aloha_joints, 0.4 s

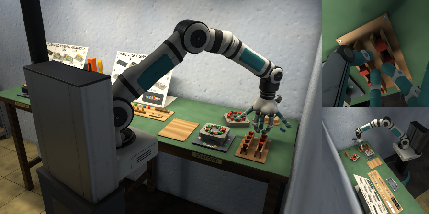R joints 30 45 75 0 61 130, 623 -319 79, 0 1 -100, -94 -35 0, 21, tips 0 -19 146, 113 -37 129, 11 15 146, -11 15 146, -111 -36 131. Torso joints 630. Base. Camera -477 -632 644, 72 57 -40, 62 -78 0
[0.519, 0.784, 1.308, 0.008, 1.056, 2.266, 0.14, 0.000, -0.019, 0.146, 0.113, -0.037, 0.129, 0.011, 0.015, 0.146, -0.011, 0.015, 0.146, -0.111, -0.036, 0.131, 0.630, 0.000, 0.000, 0.000]

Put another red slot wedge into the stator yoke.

[0.530, 0.827, 1.241, 0.007, 1.069, 2.417, 0.14, 0.000, -0.019, 0.146, 0.112, -0.036, 0.130, 0.011, 0.015, 0.147, -0.011, 0.015, 0.147, -0.113, -0.037, 0.129, 0.630, 0.000, 0.000, 0.000]
